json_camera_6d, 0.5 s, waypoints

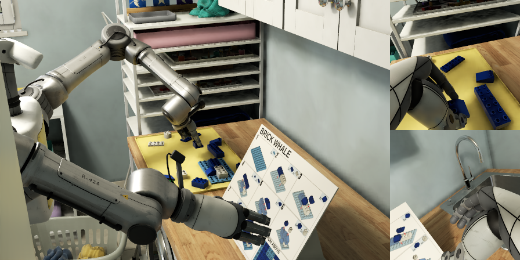R 111 183 1039, 55 29 78, 76 20 -61, 49, tips 13 18 134, 25 83 135, 7 84 136, -11 84 131. L 8 40 1887, 47 75 46, 34 33 -88, 14, tips 15 -30 134, 16 -72 135, 7 -48 68, -11 -47 60. Base. Camera 796, -4 -93 -36
{"right": {"position": [0.111, 0.183, 1.039], "rotation": [0.336, -0.936, 0.105, 0.763, 0.205, -0.613], "gripper": 0.049, "thumb": [0.013, 0.018, 0.134], "index": [0.025, 0.083, 0.135], "middle": [0.007, 0.084, 0.136], "ring": [-0.011, 0.084, 0.131]}, "left": {"position": [0.008, 0.040, 1.887], "rotation": [0.812, -0.575, 0.100, 0.341, 0.329, -0.881], "gripper": 0.014, "thumb": [0.015, -0.030, 0.134], "index": [0.016, -0.072, 0.135], "middle": [0.007, -0.048, 0.068], "ring": [-0.011, -0.047, 0.060]}, "base": [0.000, 0.000, 0.000]}

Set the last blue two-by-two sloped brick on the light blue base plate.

{"right": {"position": [0.111, 0.183, 1.039], "rotation": [0.335, -0.936, 0.105, 0.763, 0.204, -0.613], "gripper": 0.049, "thumb": [0.013, 0.018, 0.134], "index": [0.025, 0.083, 0.135], "middle": [0.007, 0.084, 0.135], "ring": [-0.011, 0.085, 0.131]}, "left": {"position": [0.080, 0.073, 1.797], "rotation": [0.827, -0.561, 0.050, 0.284, 0.338, -0.897], "gripper": 0.001, "thumb": [0.016, -0.047, 0.129], "index": [0.019, -0.054, 0.130], "middle": [0.007, -0.048, 0.068], "ring": [-0.011, -0.047, 0.060]}, "base": [0.000, 0.000, 0.000]}
